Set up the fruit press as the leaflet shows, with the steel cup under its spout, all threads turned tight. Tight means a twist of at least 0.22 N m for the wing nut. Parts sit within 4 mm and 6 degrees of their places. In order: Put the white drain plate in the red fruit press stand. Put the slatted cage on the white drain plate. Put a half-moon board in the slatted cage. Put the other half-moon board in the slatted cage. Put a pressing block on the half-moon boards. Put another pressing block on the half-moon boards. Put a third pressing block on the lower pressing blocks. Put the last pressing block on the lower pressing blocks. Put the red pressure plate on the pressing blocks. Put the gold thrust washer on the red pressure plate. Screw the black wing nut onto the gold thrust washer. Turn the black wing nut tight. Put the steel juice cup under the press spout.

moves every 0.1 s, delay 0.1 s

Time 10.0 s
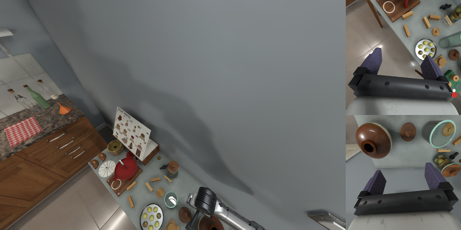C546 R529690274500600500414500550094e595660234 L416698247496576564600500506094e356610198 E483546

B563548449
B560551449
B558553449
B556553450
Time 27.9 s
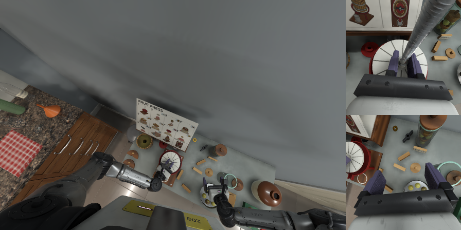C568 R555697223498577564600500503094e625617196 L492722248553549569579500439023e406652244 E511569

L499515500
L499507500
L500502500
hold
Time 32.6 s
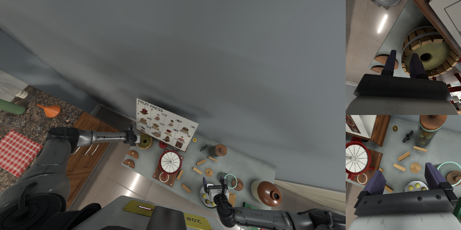C568 R555697223498577564600500503094e625617196 L423737285500600499600500505034e379624269 E511569

hold
hold
L500500500500500500466
hold
hold
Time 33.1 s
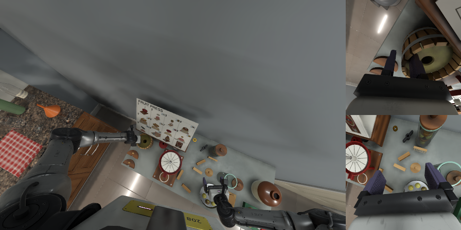C568 R555697223498577564600500503094e625617196 L423738285500600500600500505034e380625269 E511569

hold
hold
hold
hold
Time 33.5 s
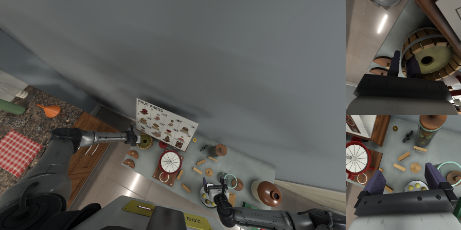C568 R555697223498577564600500503094e625617196 L423738285500600500600500505011e380625269 E511569

hold
L500500500
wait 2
L500496492
L501493483
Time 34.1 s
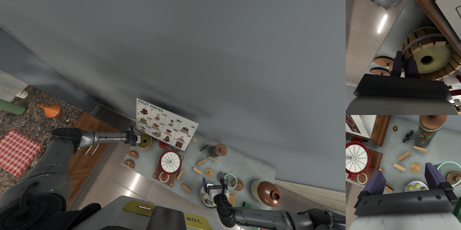C568 R555697223498577564600500503094e625618196 L423738284499600500600501505011e379625269 E511569

L503489474
L504482474
L508469483500503498500
L512456493500505498500
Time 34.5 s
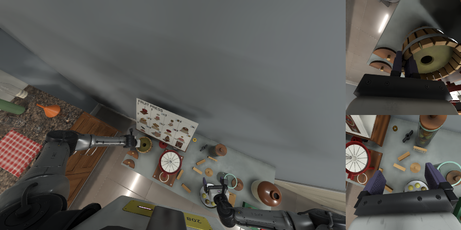C569 R558699225498577564600500503094e627620198 L427735278499600500600501504011e376624268 E511569

L516447502500506498500
L516445505500506499500
L516446505500506499500
L517446505500506499500
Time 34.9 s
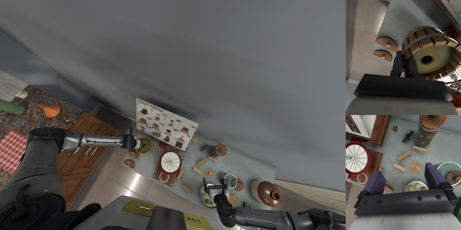C568 R555697223498577564600500503094e625617196 L430712275499600500600501496011e368612268 E511569

L517446505500506498500
L517446505500506498500
L520448503500508498500
L526452500500510499500
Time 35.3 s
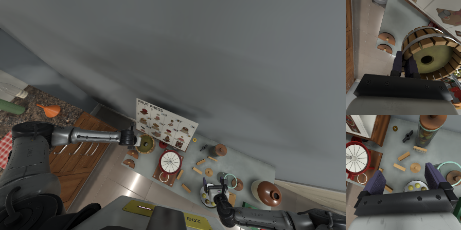C569 R557699225498577564600500503094e627620197 L439692279499600500599501486011e368607275 E511569

L535461495500514499500
L541471491500517498500
L545478488499519498500e533509526
L545481487499519498500e538509527
